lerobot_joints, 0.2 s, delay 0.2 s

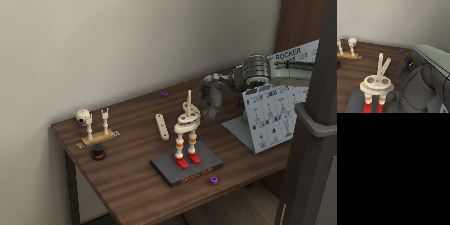R joints -84 -31 131 -35 -78 96, 221 260 212, 0 38 -92, 100 -6 -3, 23, tips 22 27 129, 23 85 130, 8 52 90, -13 49 79. Torso joints 775. Base. Camera -1049 776 1216, 76 -25 -60, -28 -96 3
{"j1.pos": -83.8, "j2.pos": -31.3, "j3.pos": 130.8, "j4.pos": -35.3, "j5.pos": -78.3, "j6.pos": 95.7, "grip.pos": 20, "thumb_x.pos": 21.7, "thumb_y.pos": 26.8, "thumb_z.pos": 129.0, "index_x.pos": 22.5, "index_y.pos": 84.5, "index_z.pos": 130.5, "middle_x.pos": 7.9, "middle_y.pos": 52.4, "middle_z.pos": 89.7, "ring_x.pos": -13.3, "ring_y.pos": 48.6, "ring_z.pos": 79.3, "t1.pos": 774.5, "forward.pos": 0.0, "left.pos": 0.0, "turn_left.pos": 0.0}

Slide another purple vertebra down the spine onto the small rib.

{"j1.pos": -100.8, "j2.pos": -27.1, "j3.pos": 122.1, "j4.pos": -38.9, "j5.pos": -98.5, "j6.pos": 121.0, "grip.pos": 19, "thumb_x.pos": 22.3, "thumb_y.pos": 27.9, "thumb_z.pos": 128.8, "index_x.pos": 22.7, "index_y.pos": 82.2, "index_z.pos": 130.2, "middle_x.pos": 6.9, "middle_y.pos": 52.4, "middle_z.pos": 89.6, "ring_x.pos": -13.3, "ring_y.pos": 48.7, "ring_z.pos": 79.1, "t1.pos": 774.5, "forward.pos": 0.1, "left.pos": 0.0, "turn_left.pos": 0.0}
